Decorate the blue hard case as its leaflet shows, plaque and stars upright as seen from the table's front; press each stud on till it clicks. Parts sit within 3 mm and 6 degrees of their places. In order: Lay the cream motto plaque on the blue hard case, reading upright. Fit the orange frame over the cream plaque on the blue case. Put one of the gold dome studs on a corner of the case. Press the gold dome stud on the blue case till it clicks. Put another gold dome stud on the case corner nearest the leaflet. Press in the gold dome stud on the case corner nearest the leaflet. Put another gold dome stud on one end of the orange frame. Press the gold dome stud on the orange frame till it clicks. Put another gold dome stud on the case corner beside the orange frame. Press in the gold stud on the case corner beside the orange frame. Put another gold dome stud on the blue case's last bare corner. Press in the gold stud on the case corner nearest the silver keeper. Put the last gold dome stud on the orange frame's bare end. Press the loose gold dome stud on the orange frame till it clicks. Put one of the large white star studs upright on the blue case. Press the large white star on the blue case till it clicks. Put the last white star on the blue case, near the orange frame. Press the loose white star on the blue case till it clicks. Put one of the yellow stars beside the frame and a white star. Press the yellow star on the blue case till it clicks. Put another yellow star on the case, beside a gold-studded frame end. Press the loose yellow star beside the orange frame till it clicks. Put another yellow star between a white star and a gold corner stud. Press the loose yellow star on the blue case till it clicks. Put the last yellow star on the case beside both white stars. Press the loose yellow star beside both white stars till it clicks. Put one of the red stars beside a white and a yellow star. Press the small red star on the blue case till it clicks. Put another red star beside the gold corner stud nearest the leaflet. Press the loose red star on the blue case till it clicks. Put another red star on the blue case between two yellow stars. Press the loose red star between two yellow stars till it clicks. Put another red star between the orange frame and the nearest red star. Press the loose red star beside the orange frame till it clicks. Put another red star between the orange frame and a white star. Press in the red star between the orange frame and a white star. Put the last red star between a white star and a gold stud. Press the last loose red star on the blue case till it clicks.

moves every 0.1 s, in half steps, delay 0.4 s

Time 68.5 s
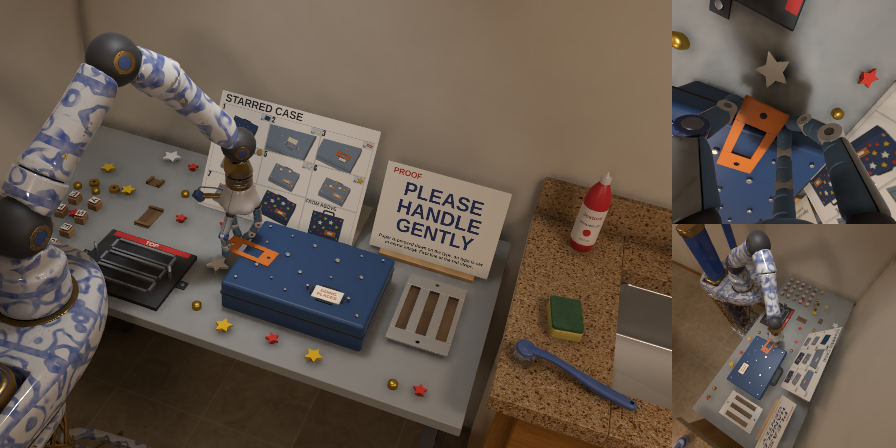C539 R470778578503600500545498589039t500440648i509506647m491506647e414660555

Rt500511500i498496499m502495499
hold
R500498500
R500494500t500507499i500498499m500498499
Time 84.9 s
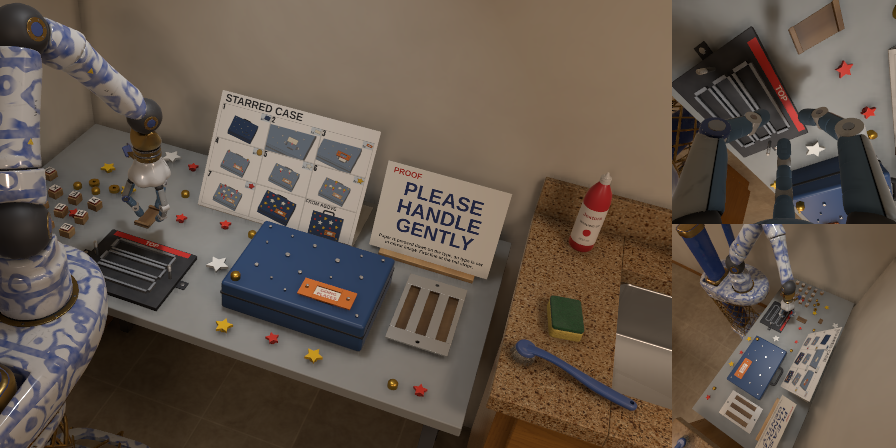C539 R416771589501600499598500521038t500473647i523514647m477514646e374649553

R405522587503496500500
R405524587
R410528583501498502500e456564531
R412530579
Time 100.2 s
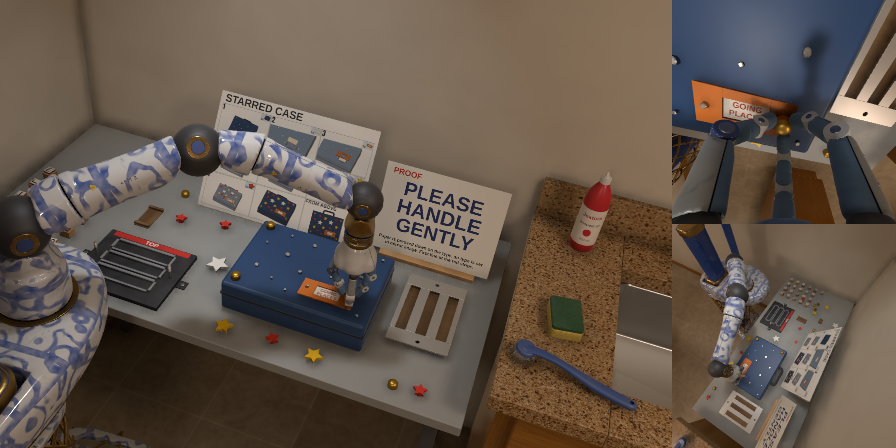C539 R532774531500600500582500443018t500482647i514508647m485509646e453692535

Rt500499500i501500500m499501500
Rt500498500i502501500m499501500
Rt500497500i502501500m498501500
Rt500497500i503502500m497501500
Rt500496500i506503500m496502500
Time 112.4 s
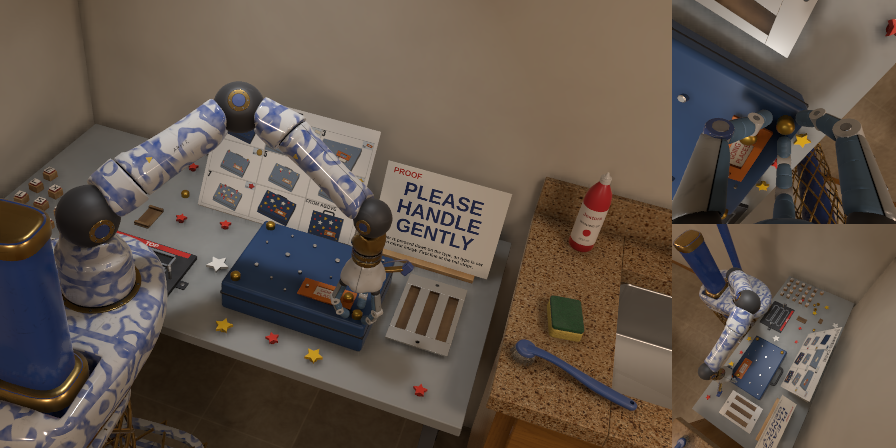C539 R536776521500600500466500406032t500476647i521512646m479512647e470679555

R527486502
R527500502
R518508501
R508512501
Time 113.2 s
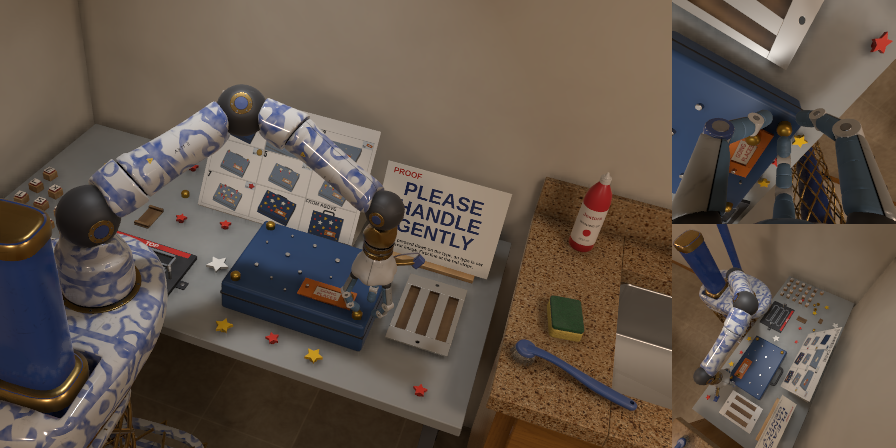C539 R541771522500600500466500406032t500476647i521512646m479512647e472680553

Rm498503503
Rm497503504
Rm496504504
R503508500t500497500i503501501m492506505
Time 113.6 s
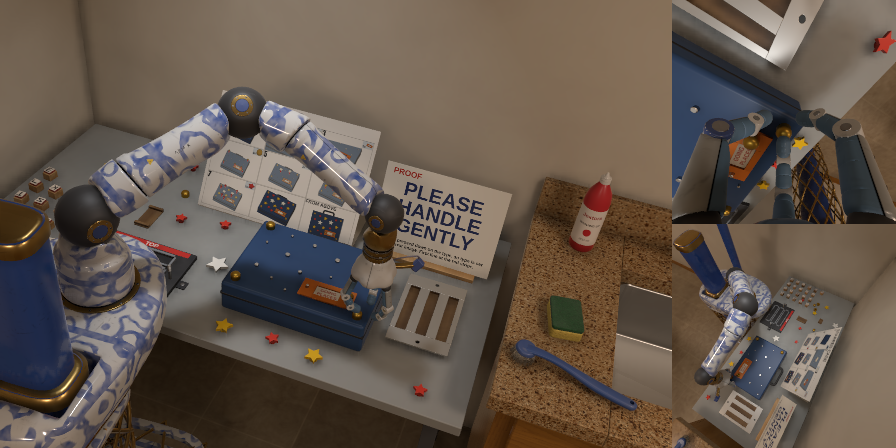C539 R541773522500600500466500406030t500476647i521512646m481510644e473681553

R500484503m491506505
R490456507499496498500m491507505
R465446527499488498500m497502501e455456524
R439454549502480499500m502499499e437450536
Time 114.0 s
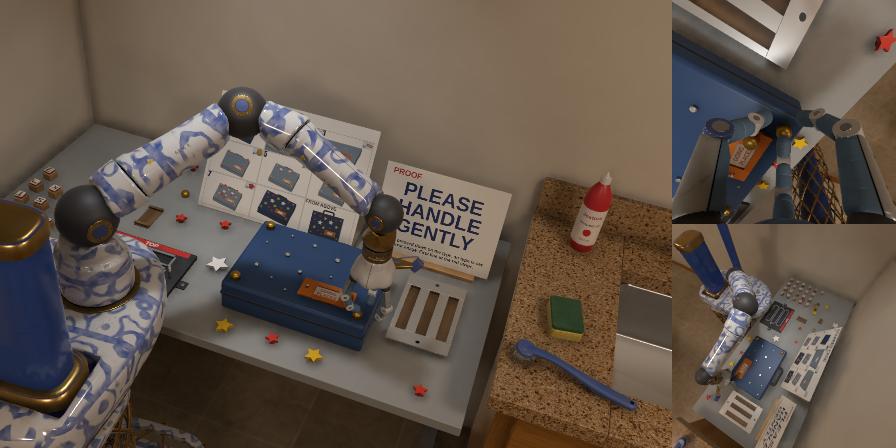C539 R541773522499600500466500406030t500476647i521512646m482510644e473681553

R418472567500474500500m503498498
R404488578498468501500m502498498
R397496586498464501500
R398498587500460503500
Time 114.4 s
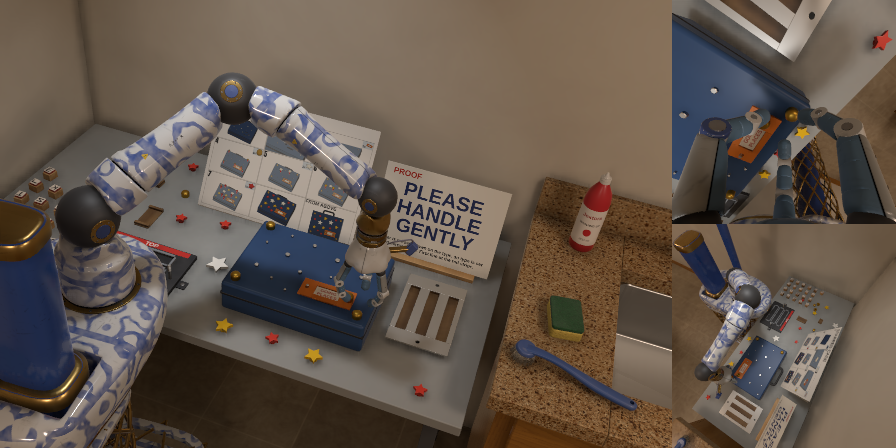C539 R536765526500600500472500404040t500473647i523513647m474516649e467675555

R399500589500458503500
R399502589500456503500e411466515
R400502590500454503500e416472511
R403502594501452502500e418476504
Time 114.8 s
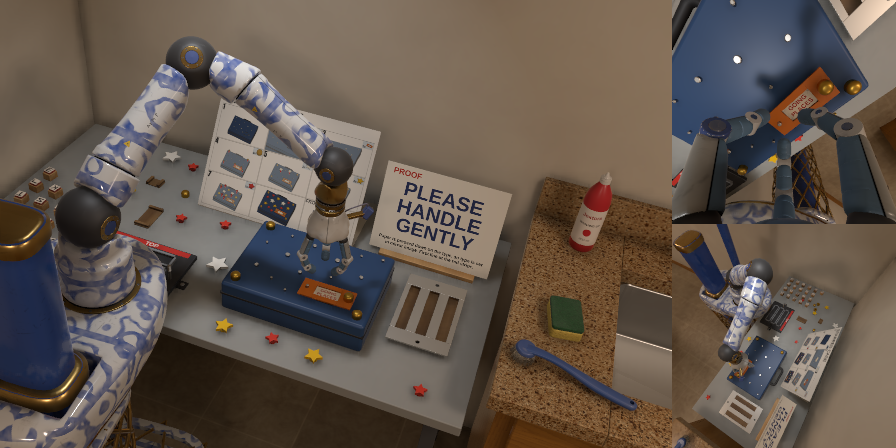C539 R515762544501600500496500400038t500473647i523513647m476514647e448663564

R406500594501454502500e426480498
R404500595500452503500
R407502596498452501500
R408502597500452500500
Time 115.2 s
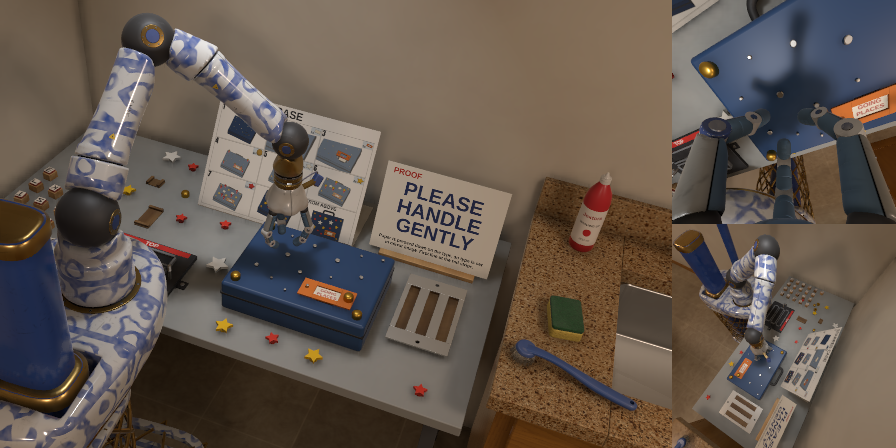C539 R493763564501600500531500405038t500473647i523513647m476514647e428655567

R411502598501452502500
R414502598501452502500
R413502601501454502500
R414502602501454502500
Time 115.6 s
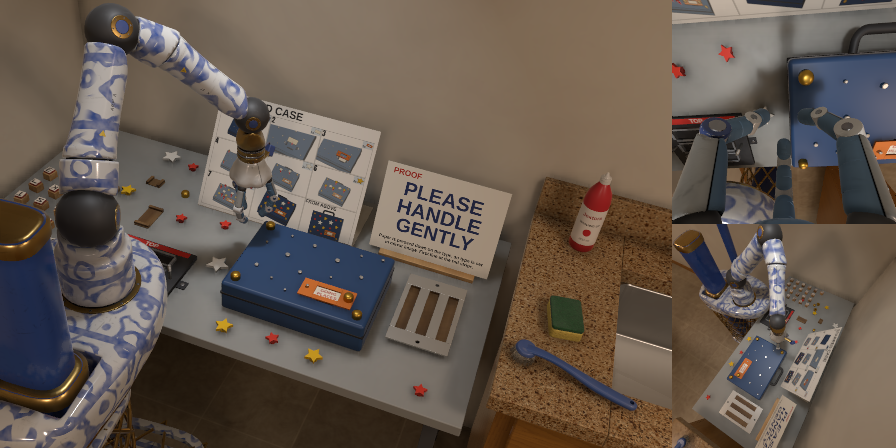C539 R472763585501600499563499422038t500473647i523513647m476514647e412651566

R417502603501456502500e464526522
R420504603501458502500e468534527
R424518598501462502500e477540533
R432536592501466502500e485548539
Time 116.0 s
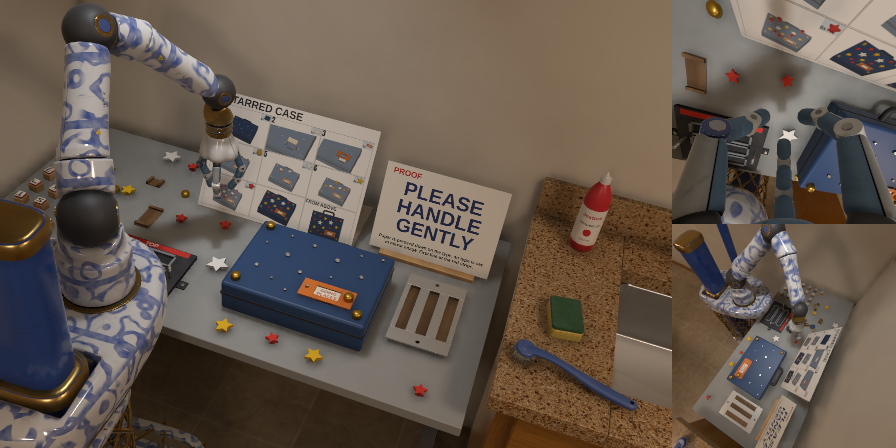C539 R453763608501600499586499450038t500473647i523513647m476514647e401653568

R447564573502470503500e493556543
R463586551504474502500
R481590527503478500500
R494580512503484500500
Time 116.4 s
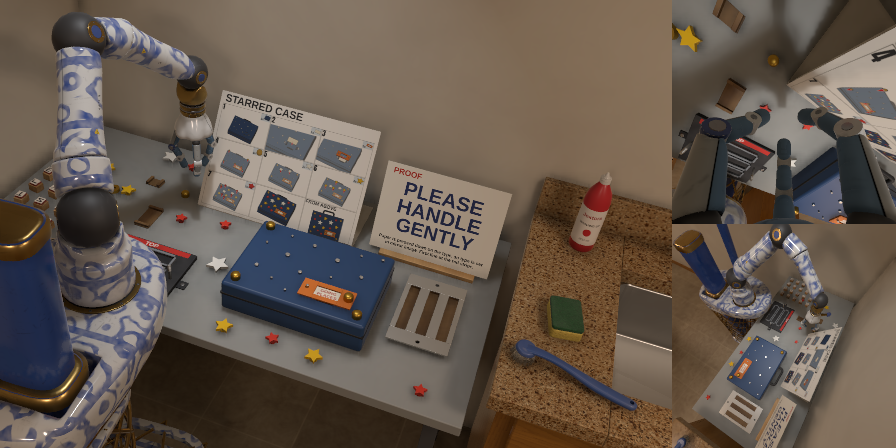C539 R436766630501600499598499479038t500473647i523513647m476514647e394660574

R501560504
R501540502
R502520499
hold
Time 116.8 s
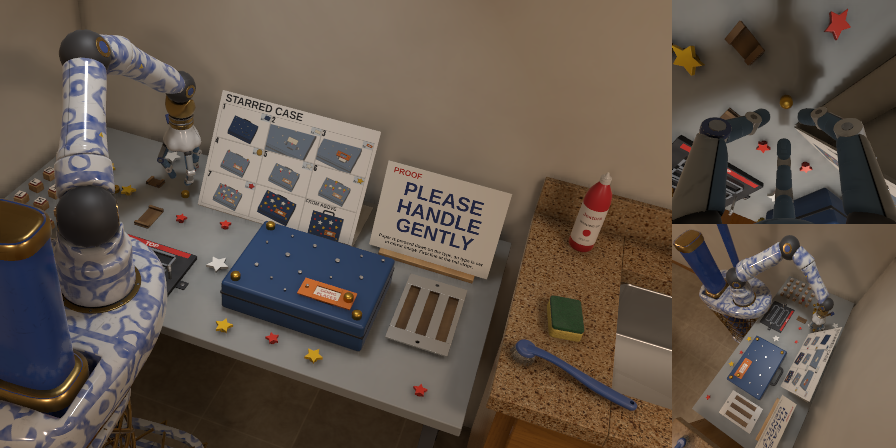C539 R428784640501600499600499498038t500473647i523513647m476514647e393673583

hold
hold
R501510504t500504500i496498500m502499500
R502522506t500506500i495497500m504498500
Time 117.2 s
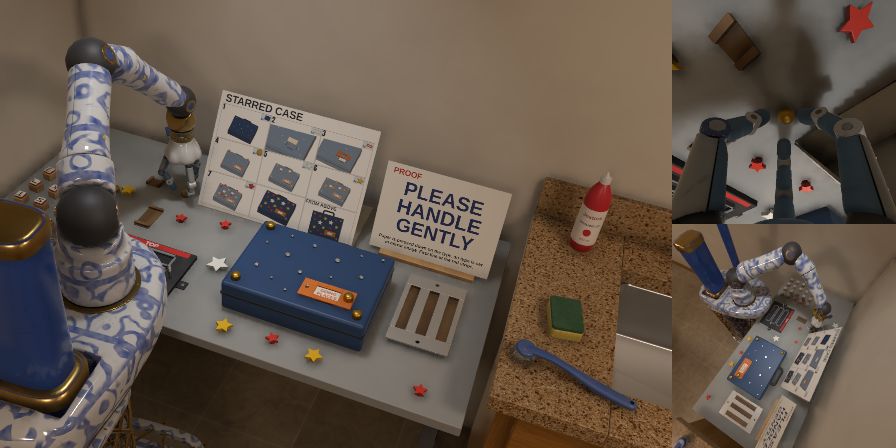C539 R428792640500600500600500500038t500473647i523513647m476514647e394679586

R501522504i494497499
R500516500t500506499i494497499m504498500
R500508500t500506500i495497500m504497500
Rt500505500i496497500m504497500
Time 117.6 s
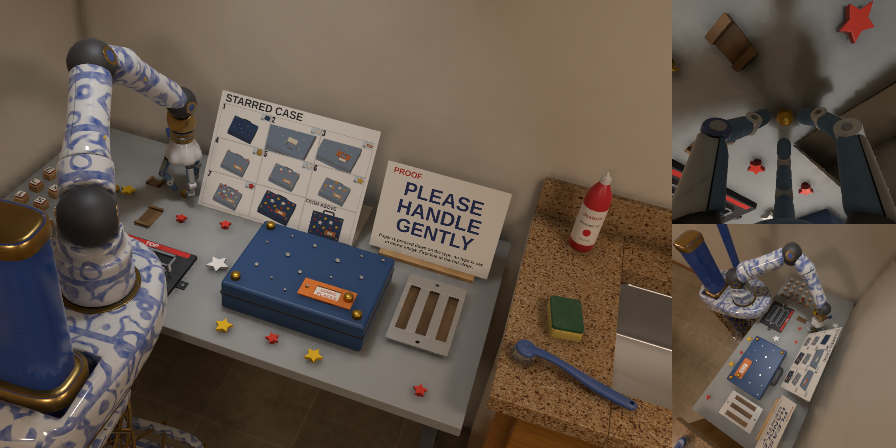C539 R428793641500600500600500500035t500475647i522513647m477513647e394679587

Rt500505500i496497500m504497500
Rt500501500i499499500m505498500
Rt500502499i497498499m502499499
Rt500504498i495497497m504498498
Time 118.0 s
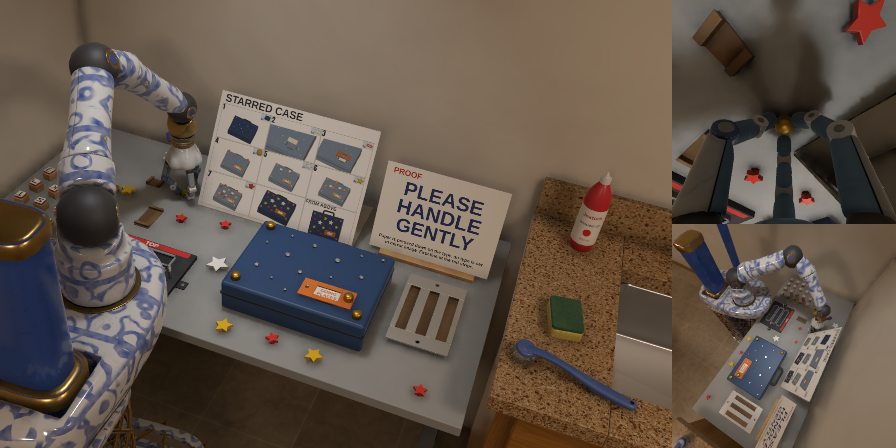C539 R428796641500600500600500500022t500482647i516509647m482511647e395682588

R500496500m503498498
R501476502
R501448502500498500500i496498498
R503420498500496500500
